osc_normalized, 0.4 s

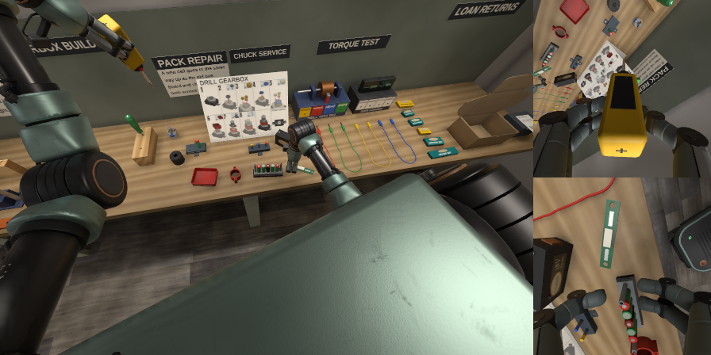R 495 -338 105, 15 -3 -99, -83 54 -14, 34, tips 0 -26 129, 12 25 131, -12 25 131. L 701 53 585, 47 -41 -78, 86 39 32, 36, tips 0 27 145, 12 -26 146, -12 -26 146. Base. Camera 113 -31 819, 44 -22 -87, -45 -89 0

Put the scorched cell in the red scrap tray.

[0.136, 0.405, 0.205, -0.020, -0.215, 0.186, 0.46, 0.000, 0.000, 0.000, 0.000, 0.000, 0.000, 0.000, 0.000, 0.000, 0.004, 0.005, -0.002, 0.000, 0.000, 0.000, 0.67, 0.000, 0.000, 0.000, 0.000, 0.000, 0.000, 0.000, 0.000, 0.000, 0.000, 0.000, 0.000]
